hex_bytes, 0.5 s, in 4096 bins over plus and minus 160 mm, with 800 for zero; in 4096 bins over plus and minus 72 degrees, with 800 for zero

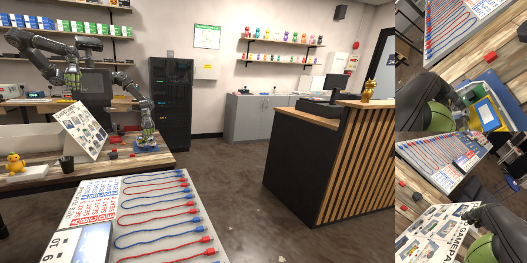R -710 137 1132, 0 100 0, 41 0 -91, 96, tips 15 -12 123, 21 106 124, 4 106 125, -13 107 122, -28 104 102. L -315 439 1119, 0 100 1, -39 -1 92, 0, tips 13 -37 123, 16 -58 124, 7 -44 67, -9 -40 59, -21 -40 54. Base. Camera 1244, 1 32 95, 100 -4 0

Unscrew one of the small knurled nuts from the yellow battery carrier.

7FA8048028008008000008008008008008008008008008008008008008008008007EC80D7FD807804630FB17D18B683C7F476282D8017FE811801802811800800800800800800
